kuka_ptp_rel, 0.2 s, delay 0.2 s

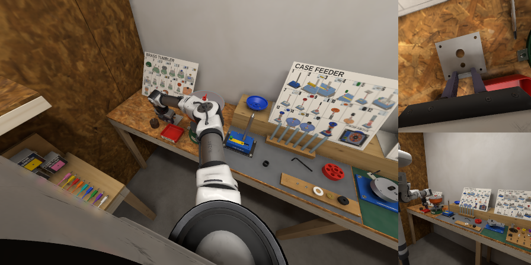R joints -16 87 -108 58 81 -70 83, 772 442 17, 26 -2 -96, -9 -100 0, 29. Torso joints 668. Base. Camera 241 29 673, 60 24 -77, 37 -93 0

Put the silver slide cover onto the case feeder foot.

PTP_REL {A1 1.59, A2 3.10, A3 0.66, A4 2.33, A5 1.92, A6 -1.81, A7 -0.38}
GRIP(23.5)
